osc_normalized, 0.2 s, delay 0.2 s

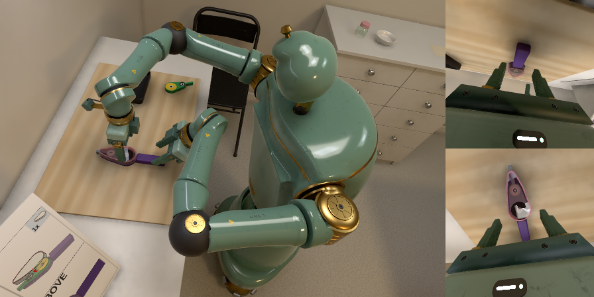R 565 -99 78, -1 0 -100, -22 -97 0, 80. L 473 -72 64, 64 -17 -75, 26 97 0, 55. Base. Camera 499 437 791, -24 -56 -79, -97 20 16

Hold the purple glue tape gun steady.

[-0.001, 0.003, 0.002, 0.000, 0.000, 0.000, -0.46, 0.000, 0.000, 0.000, 0.000, 0.000, 0.000, 0.00, 0.000, 0.000, 0.000]
